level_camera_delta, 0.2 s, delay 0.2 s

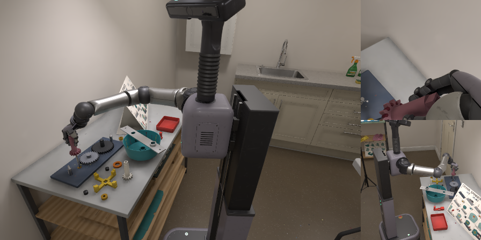R -467 528 734, 0 100 0, -94 0 35, 15, tips 13 24 104, 21 51 106, 6 51 105, -8 35 48. Base. Camera 688, 2 47 88, 100 -3 0

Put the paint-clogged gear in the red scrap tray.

R500472500500500500485t501511497i499494498m500497499r500500500 B500500500
